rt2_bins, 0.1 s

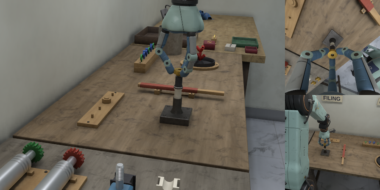R 392 -192 928, 0 1 -100, -96 28 0, 23, tips 0 -19 146, 16 10 146, -18 10 146. Camera 643 634 1168, -18 -92 -34, -98 18 4

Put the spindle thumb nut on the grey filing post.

0 128 128 128 128 128 170 201 128 126 128 130 129 128 127 130 128
